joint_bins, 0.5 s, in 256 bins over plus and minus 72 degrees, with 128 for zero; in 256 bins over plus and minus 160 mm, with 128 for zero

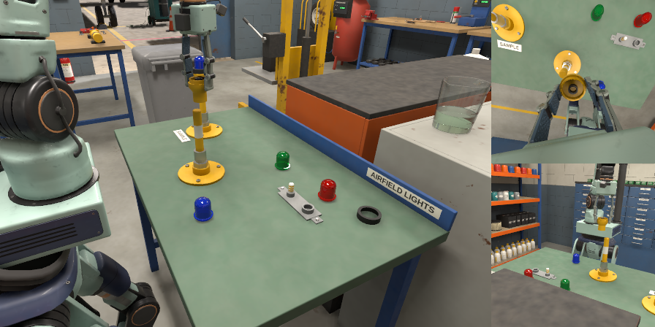R joints -48 9 -21 107 3 65 -1, 397 204 1110, 1 0 -100, 45 -89 0, 56. Torso joints 381. Base. Camera 108 -612 1335, 41 77 -49, 88 -47 0

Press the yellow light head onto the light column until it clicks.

127 133 132 126 129 125 124 87 128 128 128 128
